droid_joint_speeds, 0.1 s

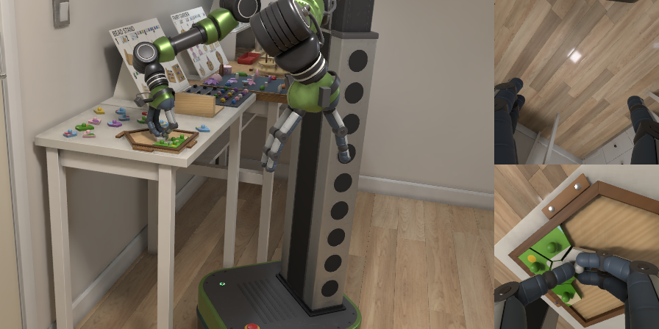R joints -8 -2 72 42 -85 66, 382 -94 26, -3 6 -100, 38 -92 -7, 1, tips 0 -10 129, 12 8 131, -12 8 130. L joints 56 34 60 -36 -114 -65, 341 703 241, 0 0 -100, -100 0 0, 126, tips 0 75 145, 12 -74 147, -12 -74 147. Torso joints 830. Base. Camera 831 1563 589, -38 -86 -35, -92 38 6

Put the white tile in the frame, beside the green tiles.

[0.01, 0.03, -0.10, 0.04, 0.03, -0.06, 1.00, 0.000, 0.000, 0.000, 0.000, 0.000, 0.000, 0.000, 0.000, 0.000, 0.00, 0.00, -0.01, 0.00, 0.00, 0.00, 0.00, 0.000, 0.000, 0.000, 0.000, 0.000, 0.000, 0.000, 0.000, 0.000, 0.000, 0.000, 0.000, 0.00]
